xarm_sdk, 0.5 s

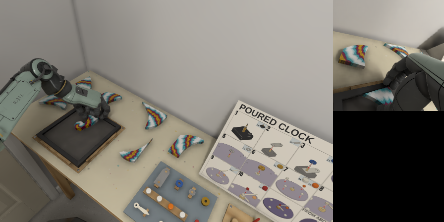R 526 2 37, 1 -2 -100, 54 -84 2, 45, tips 19 23 149, 31 87 149, 8 88 150, -14 52 67. Base. Camera 101 -402 666, 67 16 -73, 35 -93 12
arm.set_servo_cartesian([526.1, 1.6, 36.6, 178.7, 0.1, 32.5])
arm.set_gripper_position(335)
arm.move_thumb(19.0, 23.1, 148.6)
arm.move_index(31.1, 86.9, 149.5)
arm.move_middle(8.0, 88.3, 149.8)
arm.move_ring(-13.6, 51.6, 67.4)
base.move(0.0, 0.0, 0.0)

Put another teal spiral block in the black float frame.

arm.set_servo_cartesian([536.5, 2.3, 65.7, 179.0, 0.3, 40.7])
arm.set_gripper_position(518)
arm.move_thumb(19.9, 10.4, 148.7)
arm.move_index(31.1, 101.7, 149.5)
arm.move_middle(8.1, 101.7, 149.9)
arm.move_ring(-13.6, 49.0, 78.1)
